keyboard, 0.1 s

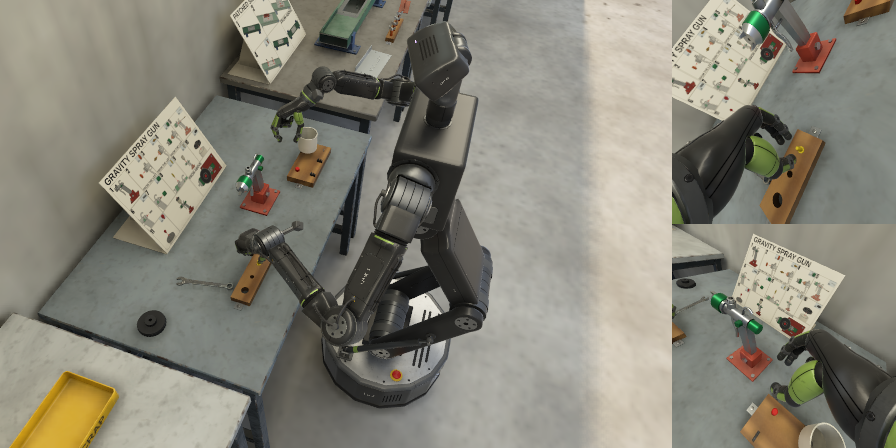R -96 1088 1260, -4 92 -39, -100 -4 1, 36, tips 15 21 124, 24 72 125, 6 72 125, -10 40 66, -22 39 59. L -165 1210 871, -1 100 0, 60 1 -80, 22, tips 15 -28 124, 24 -65 125, 6 -65 126, -10 -40 66, -22 -39 59. Base. Camera 2042, 4 77 64, 100 -6 0

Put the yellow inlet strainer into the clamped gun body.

R> d3 r1 w2 i3 q2 j2 x1
